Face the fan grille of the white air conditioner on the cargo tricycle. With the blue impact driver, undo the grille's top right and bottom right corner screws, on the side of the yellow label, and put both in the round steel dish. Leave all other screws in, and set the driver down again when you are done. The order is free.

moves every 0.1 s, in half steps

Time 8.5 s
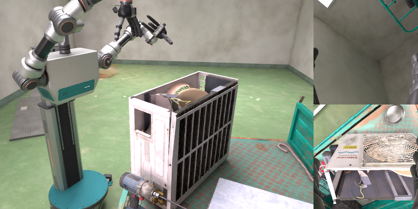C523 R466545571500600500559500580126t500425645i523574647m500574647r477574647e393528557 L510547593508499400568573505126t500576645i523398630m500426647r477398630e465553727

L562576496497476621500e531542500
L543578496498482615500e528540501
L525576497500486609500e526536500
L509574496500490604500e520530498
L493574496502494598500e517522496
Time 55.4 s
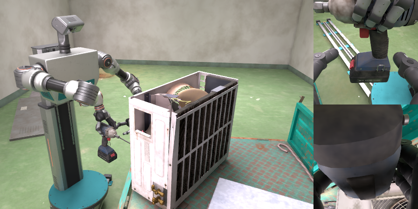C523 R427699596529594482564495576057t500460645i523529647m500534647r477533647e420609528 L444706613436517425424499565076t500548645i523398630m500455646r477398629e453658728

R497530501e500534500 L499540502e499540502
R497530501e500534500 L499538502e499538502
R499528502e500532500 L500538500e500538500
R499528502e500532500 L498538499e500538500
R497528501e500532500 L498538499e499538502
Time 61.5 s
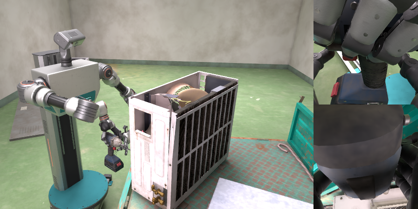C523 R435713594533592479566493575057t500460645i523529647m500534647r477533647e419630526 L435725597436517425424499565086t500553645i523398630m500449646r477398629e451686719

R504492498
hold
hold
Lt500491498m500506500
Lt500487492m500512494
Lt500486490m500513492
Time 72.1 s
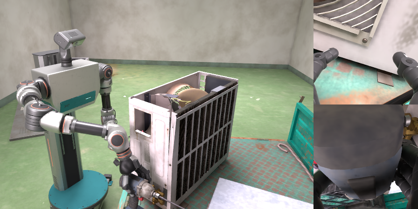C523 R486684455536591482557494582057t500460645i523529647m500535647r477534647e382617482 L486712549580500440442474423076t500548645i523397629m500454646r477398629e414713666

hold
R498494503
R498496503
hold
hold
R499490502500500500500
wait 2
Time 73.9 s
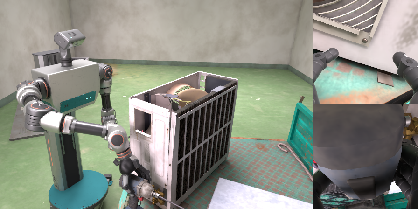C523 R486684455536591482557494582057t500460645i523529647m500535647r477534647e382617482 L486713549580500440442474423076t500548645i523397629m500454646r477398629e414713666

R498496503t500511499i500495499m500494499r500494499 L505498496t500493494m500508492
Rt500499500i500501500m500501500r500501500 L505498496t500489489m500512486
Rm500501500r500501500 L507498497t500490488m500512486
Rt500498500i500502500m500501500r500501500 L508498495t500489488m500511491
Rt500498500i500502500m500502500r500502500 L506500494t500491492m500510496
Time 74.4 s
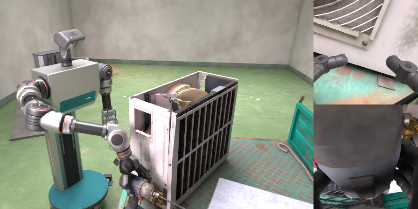C523 R486683455536591482557494582063t500457645i523532647m500537647r477536647e382617482 L488712548580500440442474423046t500534633i523397629m500470632r477398629e416712665

Rt500496500i500506500m500506500r500506500 L506500494m500510499
Rt500490500i500518499m500513500r500514500 L508498495m500512500
Rt500489499i500521498m500512499 L508500495t500497500m500511500
Rt500494500i500514499m500508500r500508500 L508500495t500495501m500506500
Rt500499500i500504500 L506500494t500490501m500504500
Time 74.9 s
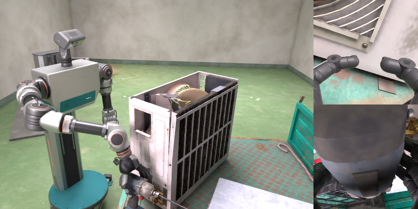C523 R486683455536591482557494582084t500448645i523551646m500549647r477549647e382617482 L490712546580500440442474423025t500527629i523397629m500484631r477398629e417712663

R500500500 L506500494t500493500m500501499
R500492500501500498500 L508500495t500496498i500502502m500509496r500501501
R503478499t500501500m500499500 L508500495t500500499i500501500m500501500r500500499
R503450499i500499500 L506498494t500496500
R500426500 L506498494r500499499
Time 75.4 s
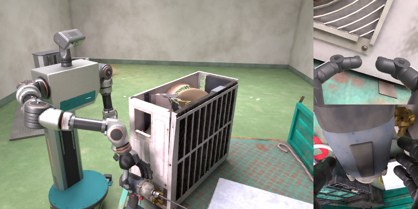C523 R486675455537591482557493582082t500449645i523549647m500549647r477549647e381614482 L492712544580500440442474423016t500521629i523401632m500487630r477400632e419712661

R492418497 L508500495t500495500
R485418493e485454498 L508500495t500495498i500497497m500508496r500498498
R480420487 L506500494t500497500i500498498m500499500r500497497
R474424486 L506500494i500495496m500499500r500497497
R472432485 L507500493
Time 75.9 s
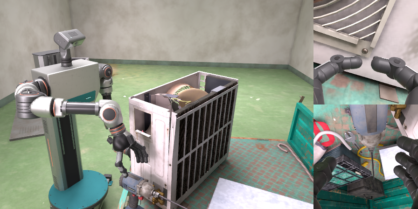C523 R481653452537591482557493582082t500449645i523549647m500549647r477549647e376603481 L494712543580500440442474423011t500516629i523402633m500487630r477400632e420712660

R475442487 L506498494r500497497
R486466491502500501500 L504500498r500496496
Li500498498r500497497
Lr500497498
R500502500
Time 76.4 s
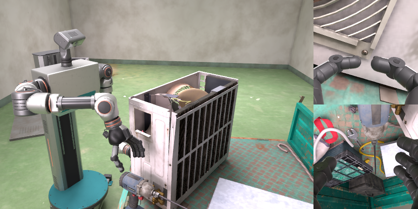C523 R479647451537591483557493582082t500449645i523549647m500549647r477549647e373600480 L495712543580500440442474423012t500516629i523399631m500486630r477400631e421712659

L500498500i500498498r500496497
Lr500498498
L505502496i500497497
L514508492
L519508488r500498498
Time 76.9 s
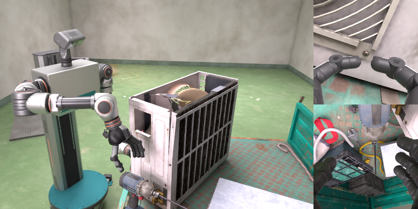C523 R478647451537591483557493582082t500449645i523549647m500549647r477549647e373600480 L497713541580500440442474423012t500516629i523399631m500486630r477400631e422712658

L517504487
L514500490
L510500492
L508500495
L505500496
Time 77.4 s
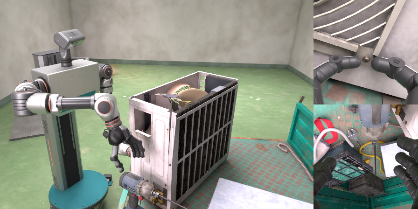C523 R478647451537591483557493582082t500449645i523549647m500549647r477549647e373600480 L500713539580500440442474423012t500516629i523400631m500486630r477399631e425711655

L504500498
L504500498
L504500498
hold
Lt500501501
hold
hold
L504500498
hold
L506500499t500502502
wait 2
L506502499t500497501i500498498m500504500r500498498
L506504499t500496501
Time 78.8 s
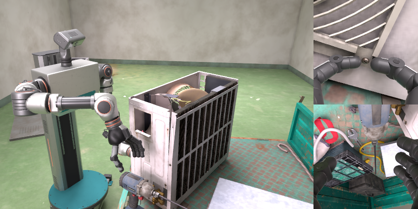C523 R478647451537591483557493582082t500449645i523549647m500549647r477549647e373600480 L500713538580500440442474423010t500515628i523400631m500487630r477400631e425711654

Lm500504500
Lt500497501m500504500
Lt500497501m500500501
Lt500497501
Lt500496501
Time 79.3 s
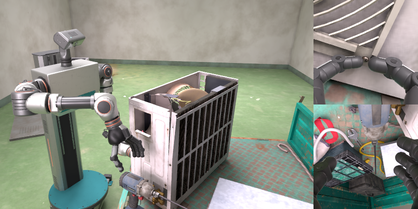C523 R478647451537591483557493582082t500449645i523549647m500549647r477549647e373600480 L500714538580500439441474423006t500512629i523400632m500489631r477400632e425711654

hold
Lt500496501
Lt500501500m500501499
Lt500499499i500498498m500505498r500499499
Li500502501m500506496r500502502
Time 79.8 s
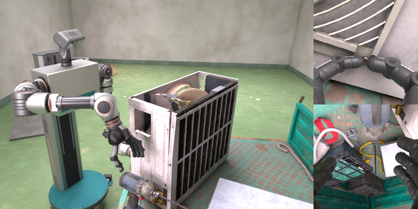C523 R478647451537591483557493582082t500449645i523549647m500549647r477549647e373600480 L500714538580500439442474423004t500511628i523401632m500489631r477401632e425711654

L507502500t500498499i500504504m500506497r500505504
Li500505504r500505504
Li500503502m500505498r500505504
L504502500i500504503r500504503
hold
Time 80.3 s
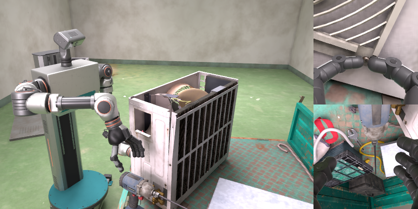C523 R478647451537591483557493582082t500449645i523549647m500549647r477549647e373600480 L500714539580500440442474423004t500512628i523405636m500490631r477407637e425711654

Li500505504
L503502502i500503502r500501501
L502502501
hold
L499502502
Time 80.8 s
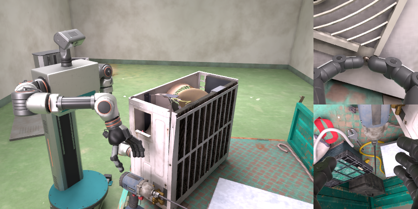C523 R478647451537591483557493582082t500449645i523549647m500549647r477549647e373600480 L500714539580500440442474423004t500512629i523408638m500490631r477409639e425711655

L498502503
L494500506
L487500509
L481500514
L474500522
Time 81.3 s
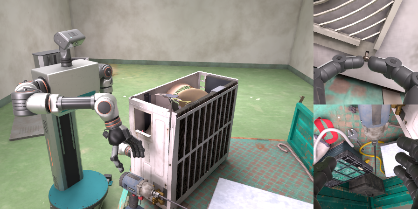C523 R478647451537591483557493582082t500449645i523549647m500549647r477549647e373600480 L497714542580500440442474423004t500512629i523412641m500490631r477409639e423711657

L470500526
L480500516
L494500506
L500500500
hold
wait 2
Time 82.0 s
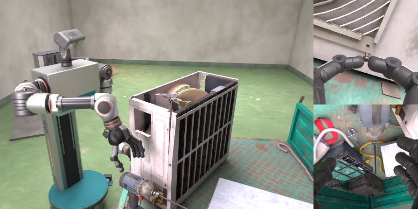C523 R478647451537591483557493582082t500449645i523549647m500549647r477549647e373600480 L493714545580500440442474423004t500512629i523412641m500490631r477409639e420712661

L501502498t500496498
hold
hold
hold
L502492534510492511500
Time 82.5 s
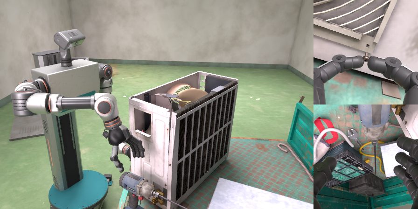C523 R478647450537591483557493582082t500449645i523549647m500549647r477549647e373600480 L493714546580502441443474422004t500512629i523412641m500490631r477409639e420712661

L504486571518486521500
L504484583523484524500
L505484581524484522500
L505486579523484524500
L507484578524482525500
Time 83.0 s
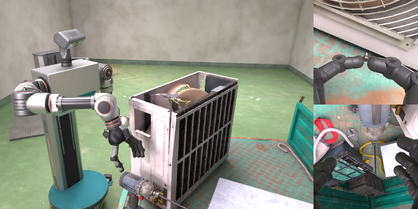C523 R478647451537591483557493582082t500449645i523549647m500549647r477549647e373600480 L494710568585531457461481410004t500511629i523412641m500490631r477409639e423712673

L511486576524482525500
L515488573523482524500
L519490571524482522500
L524494567525482523500
L526496564524482525500
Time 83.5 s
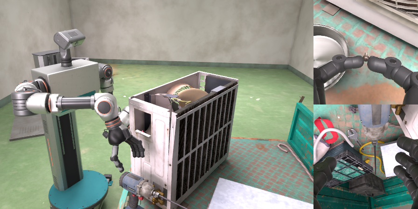C523 R478647451537591483557493582082t500449645i523549647m500549647r477549647e373600480 L499708589580557480479496402004t500511629i523412641m500490631r477409639e426711673

L528498560524482525500
L531496560524482525500e506500454
L531498560524480525500e483502437
L530508561524480525500e480500435
L529522559524482522500e479500439
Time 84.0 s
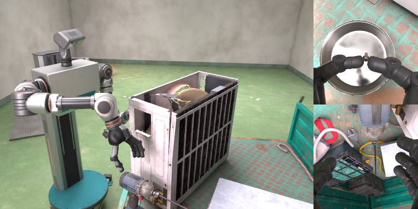C523 R478647450537591483557493582082t500449645i523549647m500549647r477549647e373600480 L507710606565576507494514401004t500511629i523412641m500490631r477409639e426711661

L523548543518486516500e456502446
L513570527512492510500e436502455
L505568515507496504500e447500478
L500554504
L500530500
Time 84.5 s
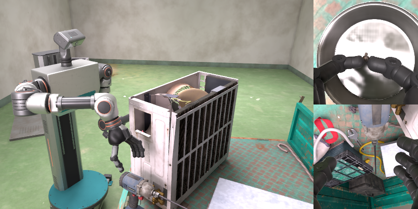C523 R478647451537591483557493582082t500449645i523549647m500549647r477549647e373600480 L509725611559579516498521402004t500511629i523412641m500490631r477409639e415711653

hold
R500500500
hold
Lt500497498i500498498m500503498
Lt500499499i500499499m500501499
Lt500501500i500499500m500499500
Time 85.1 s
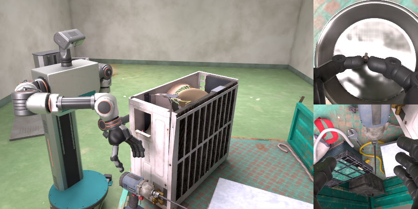C523 R478647451537591483557493582082t500449645i523549647m500549647r477549647e373600480 L509725611559579516498521402004t500511628i523414642m500490631r477409639e414711653

Lt500502500m500499500
Lt500503500m500498500
Lt500504500i500493495m500496500r500496497
Li500490492m500497500r500494496
Li500490493r500495496
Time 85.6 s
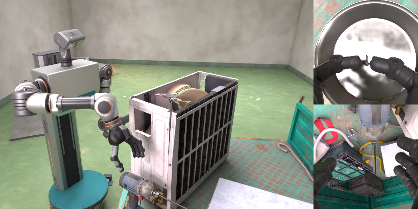C523 R478647451537591483557493582082t500449645i523549647m500549647r477549647e373600480 L509725611559579516498521402011t500515629i523407637m500486631r477406637e414711653

Li500491492r500495496
Li500493495r500493494
Lr500493494
Li500497498
Li500499499
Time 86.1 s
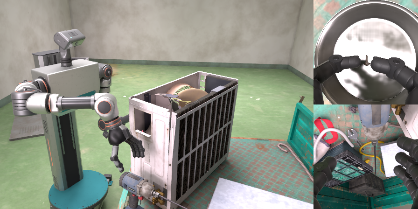C523 R478647451537591483557493582082t500449645i523549647m500549647r477549647e373600480 L509725611559579516498521402012t500515628i523398629m500486631r477398630e414711653

L500494500
L500456500
L498414499i500497498
L495398490498504496500i500497497e519490455
L491400477496508491500
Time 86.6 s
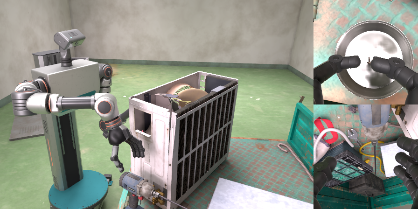C523 R478647451537591483557493582082t500449645i523549647m500549647r477549647e373600480 L509707610562578513496520402012t500516628i523398630m500486631r477398629e418710647

L485404464495512485500
L483408456493514481500
L482414450491516480500
L481414448492518479500e526494488
L479416447492520479500e533494493
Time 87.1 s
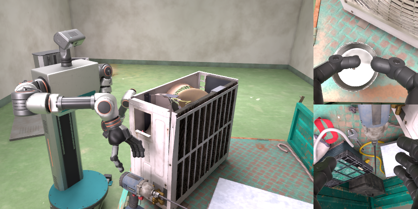C523 R478647451537591483557493582082t500449645i523549647m500549647r477549647e373600480 L504681596576565497484515402012t500516628i523397629m500486631r477398629e423708641

L478416448491520477500
L478416448491520477500
L479416447491520477500
L481416448491520477500e539484480
L481418448491520477500e543482480
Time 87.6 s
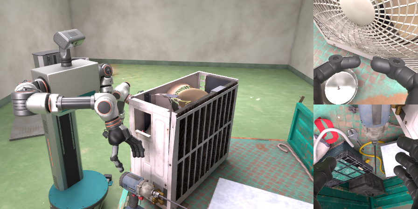C523 R478647450537591483557493582082t500449645i523549647m500549647r477549647e373600480 L498657581586546477468512406012t500516628i523397629m500486631r477398629e431704635

L481418448491520477500e534480472
L479416447491520477500
L479414447489520476500
L479416447489520476500
L480416449492520476500
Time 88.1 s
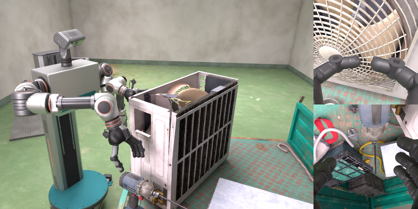C523 R478647451537591483557493582082t500449645i523549647m500549647r477549647e373600480 L492633565587524458454513412012t500516628i523397629m500486631r477398629e439698625

L478416448492520476500
L481416448491520477500e547464475
L485418445491520477500e550462477
L499428442491518480500
L514442440492514483500
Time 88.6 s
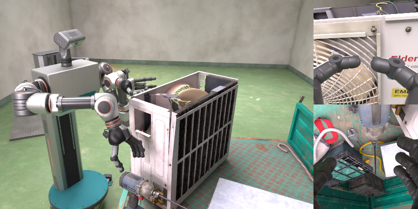C523 R478647451537591483557493582082t500449645i523549647m500549647r477549647e373600480 L489610550581503442442517420012t500516628i523397629m500486631r477398629e450687617

L529468450495510490500
L535492463
L525500480
hold
hold
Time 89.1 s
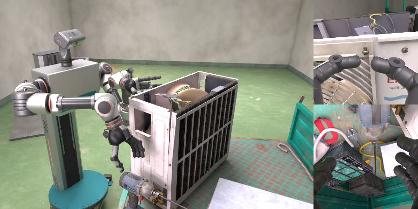C523 R478647451537591483557493582082t500449645i523549647m500549647r477549647e373600480 L495608543580500440441518422012t500516628i523397629m500486631r477398629e455684615

L501502503
L502502501
hold
L504500498t500502501m500498500
L509500496
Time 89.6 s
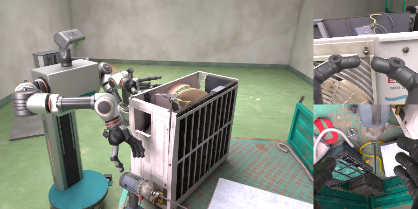C523 R478647451537591483557493582082t500449645i523549647m500549647r477549647e373600480 L495608542580500440441518422013t500516629i523397629m500485631r477398629e455684616

L513502494
L511502493t500501500
L510500492
L508500491
L507500493
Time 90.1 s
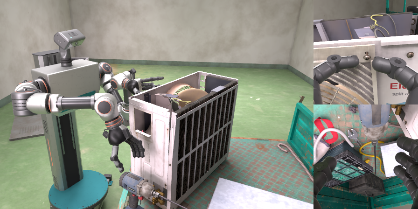C523 R478647451537591483557493582082t500449645i523549647m500549647r477549647e373600480 L498608540580500440441518422016t500517629i523397629m500484631r477398629e456683616

L506500494
L505500496
L505500496
hold
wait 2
Lt500495500m500505500
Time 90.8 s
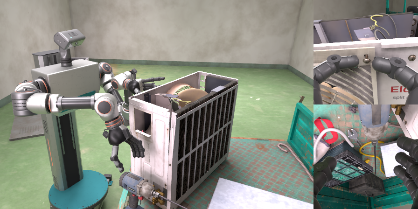C523 R478647451537591483557493582082t500449645i523549647m500549647r477549647e373600480 L499608539580500440441518422016t500517629i523397629m500484631r477398629e456682616

hold
Lt500495500m500505500
Lt500496500m500506500
Lt500497500m500505500
Lt500497500m500506500
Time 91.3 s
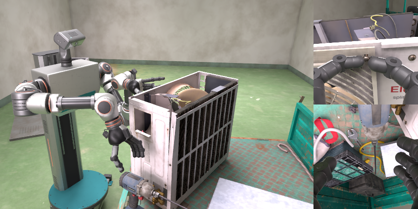C523 R478647451537591483557493582082t500449645i523549647m500549647r477549647e373600480 L499608539580500440441518422004t500512629i523397629m500491631r477398629e456682616

Lt500500499m500502498
Lt500498498i500504503m500505496r500503503
Lt500498497i500506505m500506495r500506505
Lt500496498i500506505m500506497
Li500506505r500506505
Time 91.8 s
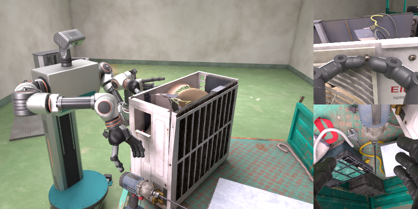C523 R478647451537591483557493582082t500449645i523549647m500549647r477549647e373600480 L500608539580500440441518422003t500512629i523402633m500492631r477402633e456682616

Li500506505r500506505
Li500507505r500507505
Lt500497498i500507504r500504503
Li500507504
Li500507504r500502501
